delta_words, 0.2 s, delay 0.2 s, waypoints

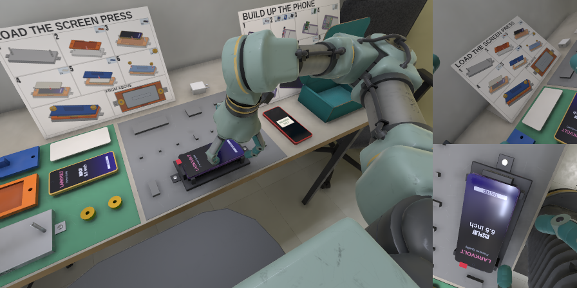R 33 388 323, -8 98 16, 23 18 -96, 118, tips 0 -112 126, 39 22 146, -38 22 147. L -463 242 223, 25 6 97, 97 1 -25, 142, tips 0 82 147, 71 -41 147, -71 -41 147. Base. Head -27 49. Camera 1287, 0 76 65, 100 0 0

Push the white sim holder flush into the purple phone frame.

R right 4 up 14 away 9 tipaway 2 cw 2 tipleft 2 open 19t500536520i527515500m473516499 L right 0 tipaway 0 B500500500 E500500
